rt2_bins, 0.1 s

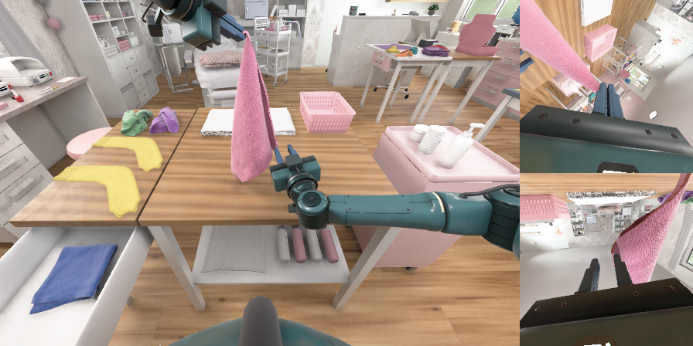R 586 -65 961, 98 19 0, -19 97 -18, 26. L 630 47 1227, 70 -57 -44, 54 2 84, 2. Base. Head 0 40. Camera 114 0 1281, 77 0 -64, 0 -100 0

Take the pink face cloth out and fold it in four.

0 131 129 128 128 128 128 194 128 128 128 128 128 128 254 128 128 128 128 128
